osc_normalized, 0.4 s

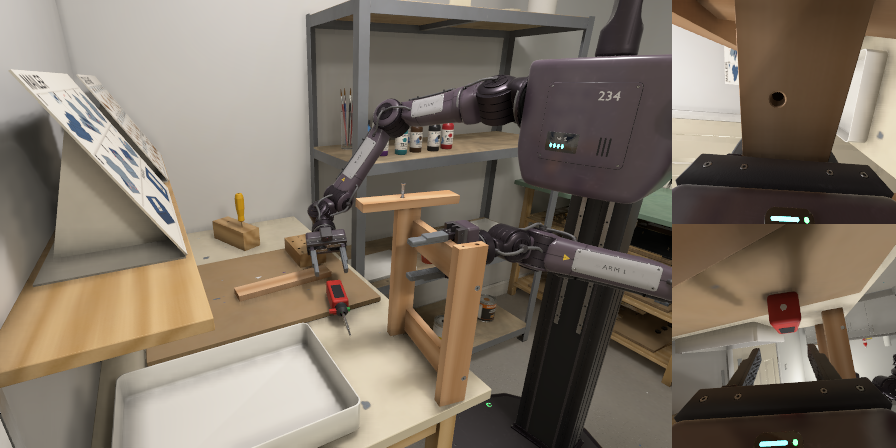R 463 -410 100, 42 80 -43, -87 48 4, 66. L 500 -103 259, 94 -35 -2, -2 1 -100, 59. Base. Camera 1003 311 574, -57 -74 -36, -79 61 -1

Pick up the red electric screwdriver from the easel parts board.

[-0.059, -0.006, -0.016, -0.002, -0.066, 0.048, -0.20, 0.002, 0.000, -0.001, 0.000, 0.000, 0.000, 0.10, 0.000, 0.000, 0.000]
